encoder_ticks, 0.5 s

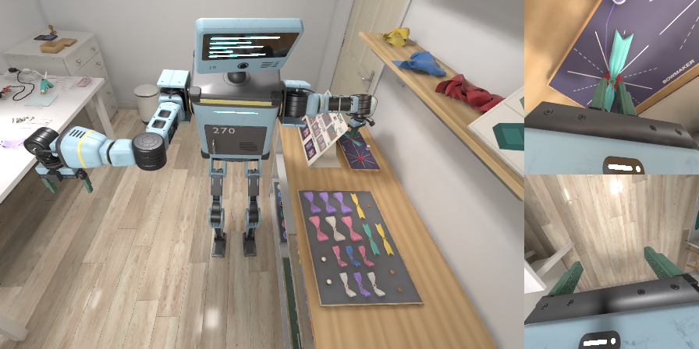R joints 108 -2 85 98 91 95 84, 376 -580 227, 0 0 -100, 0 100 0, 110. L joints 127 99 104 58 -104 -63 55, -265 726 48, 0 1 -100, 49 -87 -1, 18. Torso joints 461. Base. Camera 1056 5 969, -72 10 -69, 6 100 8
3274,2029,3019,3161,3088,3125,3004,110,3488,3171,3229,2713,860,1334,2679,18,461,0,0,2048

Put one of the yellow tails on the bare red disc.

3273,2028,3019,3161,3088,3125,3004,110,3424,3052,3191,2838,931,1251,2638,33,461,0,0,2048
